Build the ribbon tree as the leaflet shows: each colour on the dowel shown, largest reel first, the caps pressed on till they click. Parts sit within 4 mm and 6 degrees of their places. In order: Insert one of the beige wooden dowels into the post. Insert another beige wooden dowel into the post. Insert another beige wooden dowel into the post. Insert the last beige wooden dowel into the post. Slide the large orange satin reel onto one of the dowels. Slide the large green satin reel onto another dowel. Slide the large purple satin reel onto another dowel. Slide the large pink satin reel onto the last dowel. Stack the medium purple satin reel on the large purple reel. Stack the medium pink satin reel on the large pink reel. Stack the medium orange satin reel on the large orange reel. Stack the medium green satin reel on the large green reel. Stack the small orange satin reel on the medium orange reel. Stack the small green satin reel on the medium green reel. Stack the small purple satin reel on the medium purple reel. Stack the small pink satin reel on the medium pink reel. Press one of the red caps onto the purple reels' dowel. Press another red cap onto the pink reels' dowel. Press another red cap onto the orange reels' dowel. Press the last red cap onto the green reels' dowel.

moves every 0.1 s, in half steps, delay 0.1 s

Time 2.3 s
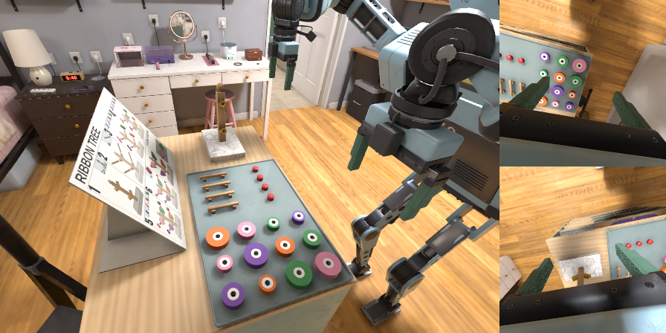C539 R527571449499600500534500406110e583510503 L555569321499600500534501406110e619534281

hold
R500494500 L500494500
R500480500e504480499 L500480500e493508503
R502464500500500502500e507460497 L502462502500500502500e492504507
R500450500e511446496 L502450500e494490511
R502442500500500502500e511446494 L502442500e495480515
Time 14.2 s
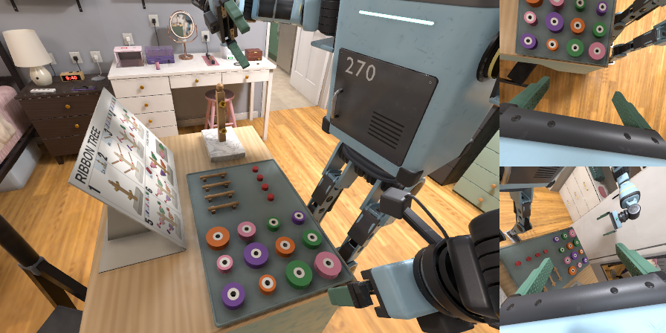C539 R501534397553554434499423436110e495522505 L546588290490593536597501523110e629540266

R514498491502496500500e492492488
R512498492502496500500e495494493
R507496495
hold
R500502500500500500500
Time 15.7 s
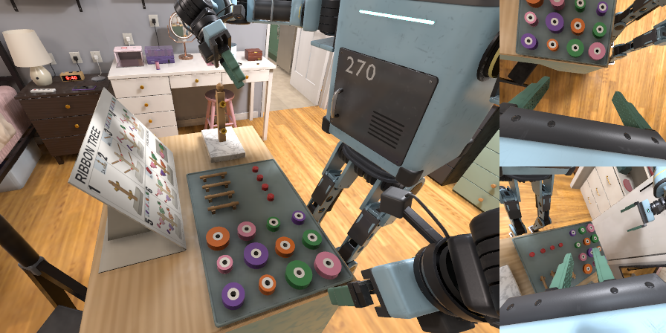C539 R495558393555570454509440420028e489524492 L546588290490593536597501523110e629540266

R460596497532492511500
R459600499534490511500
R461600500534490511500
R461598500532490511500e485512427
R461598502532490513500
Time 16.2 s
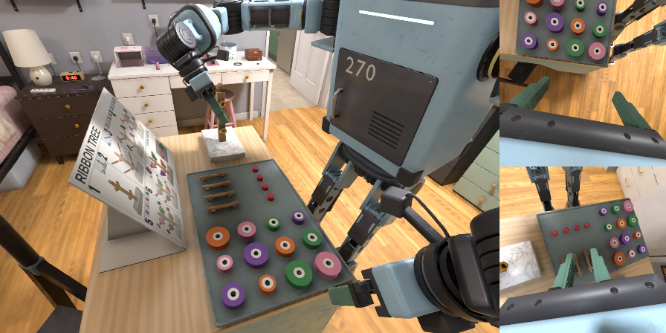C539 R484585393551585483521468408028e484529474 L546588290490593536597501523110e629540266

R461596502532490515500
R465600503532490513500
R467594503530492513500
R471588504526492514500
R477572501516494510500e507524446
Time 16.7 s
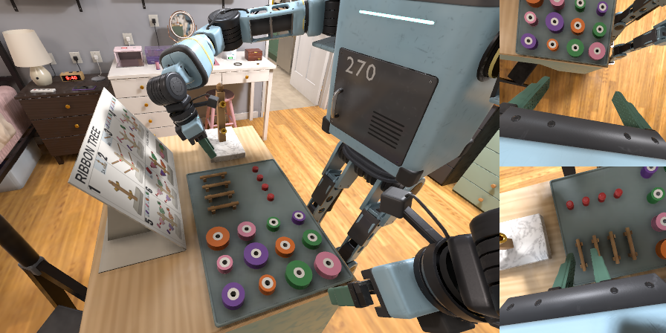C539 R475610393541591511532498405028e483537454 L546588290490593536597501523110e629540266

R485552501e508518465
R490528500502500502500e506512483
R496512499
hold
hold
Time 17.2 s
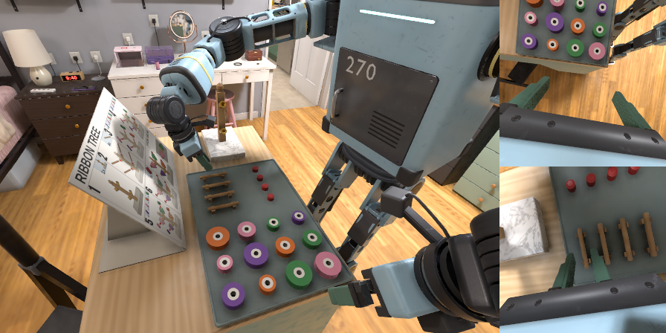C539 R473618393539591515532502405028e485540449 L546588290490593536597501523110e629540266

hold
R500498500
hold
R500498500
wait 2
R502520502
R503542503
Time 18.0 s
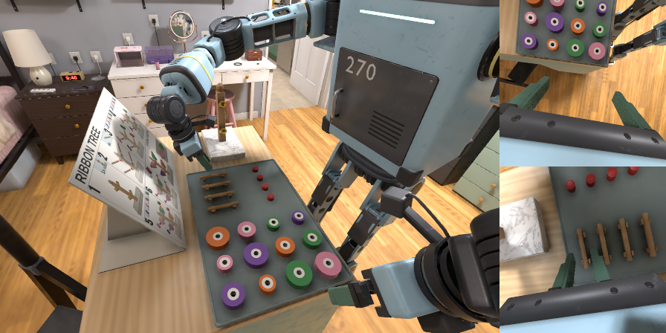C539 R473618393539591515532501405028e485540449 L546588290490593536597501523110e629540266

R505554503
R502550502
R502538502
R502522500
R500510500
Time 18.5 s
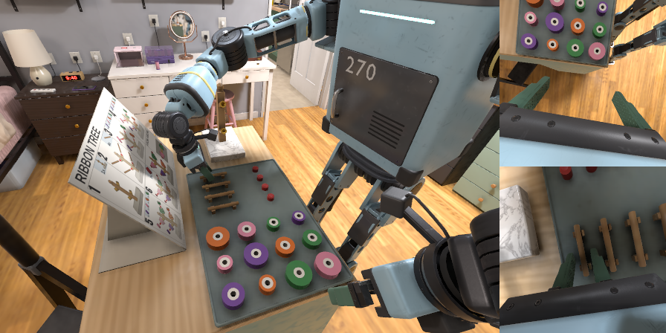C539 R473630394539591515532502405028e487547446 L546588290490593536597501523110e629540266

hold
hold
R500500500500502500472
hold
R500500500500500500500
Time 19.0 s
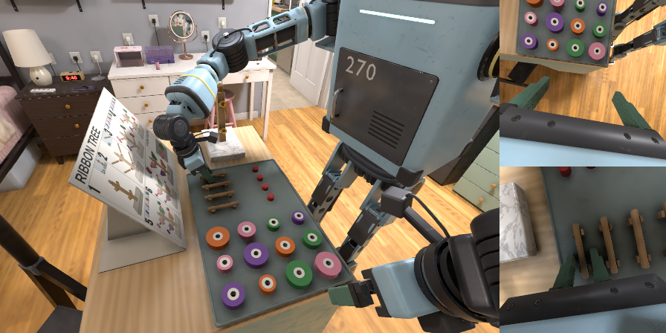C539 R473630394539591514532501405012e487547446 L546588290490593536597501523110e629540266

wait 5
R500502500
hold
hold
R499486504
R496472509502502500500
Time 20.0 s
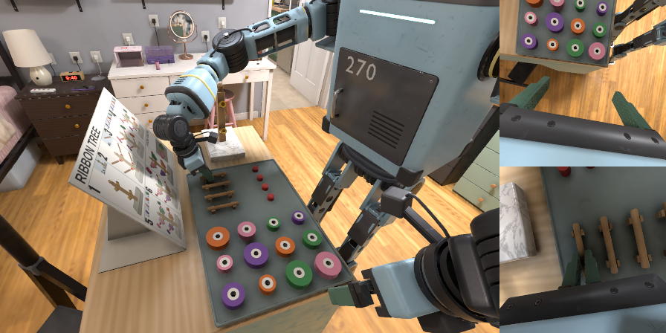C539 R473630394539591515532502405009e487547447 L546588290490593536597501523110e629540266

R487466530506508501500
R485472552510516500500e487474540
R481476557514526501500
R483478552518530502500
R484480546520532500500
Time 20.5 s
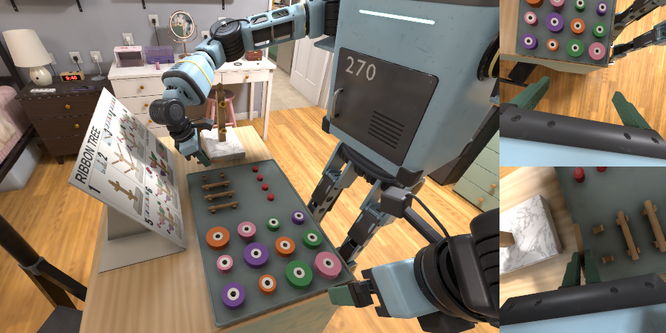C539 R469622406540590517515512402009e484541456 L546588290490593536597501523110e629540266

R484480544520532500500
R486480544520532502500
R486478546520532502500
R484478546518532500500
R484478546518532500500
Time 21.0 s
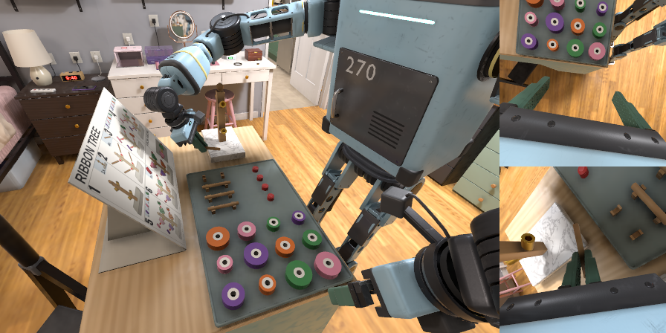C539 R465617418545587520485530406009e484538463 L546588290490593536597501523110e629540266

R486480544520530500500e498482520
R486480544520530502500e498482520
R486478544520532502500e499486522
R486478544520532502500e501488523
R488480547520532500500e502490521
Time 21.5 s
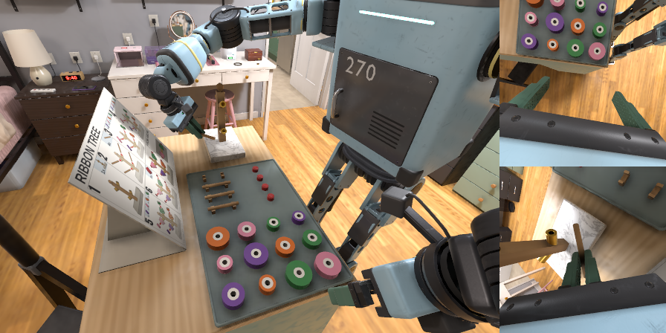C539 R462611430551584522458546421009e483534469 L546588290490593536597501523110e629540266

R488480547518532500500
R490480545518532502500
R492482545520532502500
R494480546520530500500
R496482546520530500500
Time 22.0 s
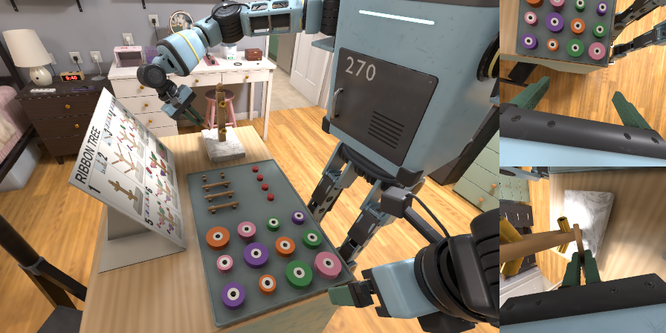C539 R459606443556580520438557447009e484531476 L546588290490593536597501523110e629540266

R498484547520532502500
R500486547520532502500
R506488548518532500500
R512492548518532500500
R517496547520530502500e512486539
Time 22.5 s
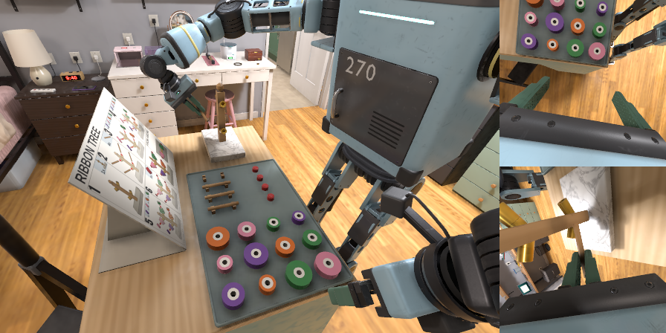C539 R460602456561577517425563479009e486530485 L546588290490593536597501523110e629540266

R523498546520530502500
R530504543518530500500
R536510541516528499500
R536512532510518500500
R531510525506508501500
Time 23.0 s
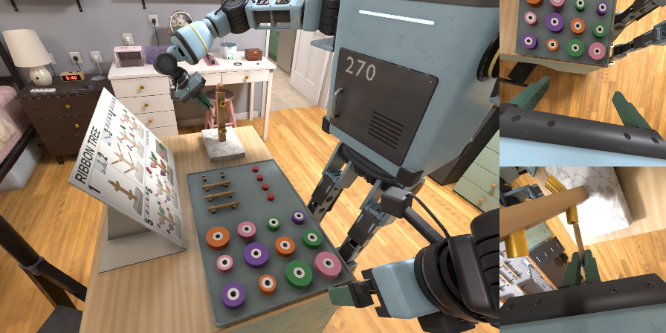C539 R468604467564576513423564508009e491528497 L546588290490593536597501523110e629540266

R520506512
R505502503500502500500
hold
hold
R505504497
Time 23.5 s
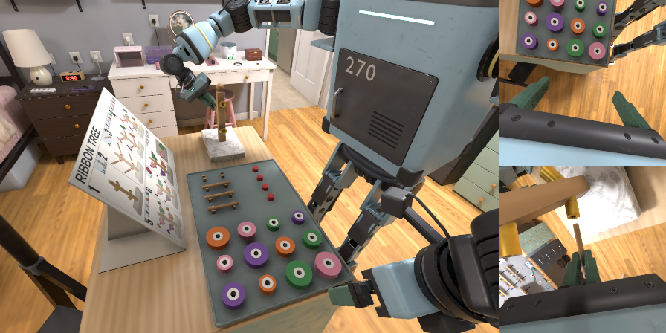C539 R470604468564576512423563510009e493528500 L546588290490593536597501523110e629540266

R508506493
R506506491
R504506491
R504506489
R503508486
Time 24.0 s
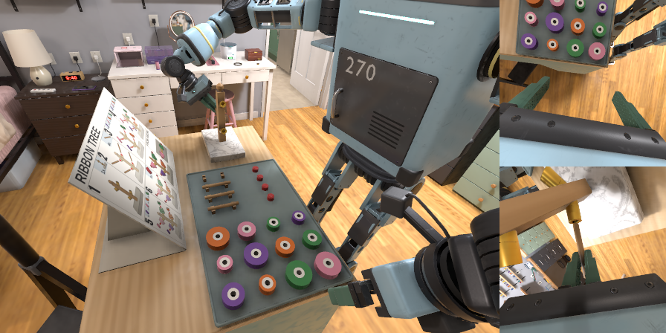C539 R472606466564576513423563510009e492528499 L546588290490593536597501523110e629540266

R502504490
hold
hold
R504506489
R507512477
